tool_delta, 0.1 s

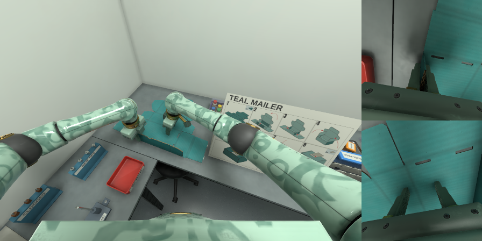R -55 548 402, -16 99 7, -42 0 -91, 56. L -212 543 341, -1 100 1, 39 -1 92, 9. Base. Head 0 50. Camera 565, 0 77 64, 100 0 0

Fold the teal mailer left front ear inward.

R499528505499500501499 L504474500501500502491 B500500500
